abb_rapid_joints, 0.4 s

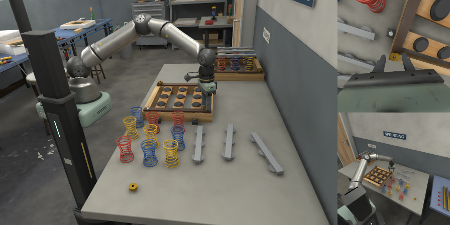R joints 50 60 -52 77 48 67 125, 161 -612 89, 0 0 -100, 79 61 0, 46. Torso joints 489. Base. Camera -841 -911 628, 79 39 -48, 41 -91 -6
MoveAbsJ [50.0,59.5,-52.4,76.9,48.0,66.6,124.9], vmax, fine, tool0;
g_MoveTo 45.8;
Set_torso [488.8];
Set_base [0.0,0.0,0.0];

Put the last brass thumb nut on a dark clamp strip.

MoveAbsJ [56.1,50.3,-49.7,82.4,40.1,65.7,92.2], vmax, fine, tool0;
Set_base [0.2,0.0,0.0];
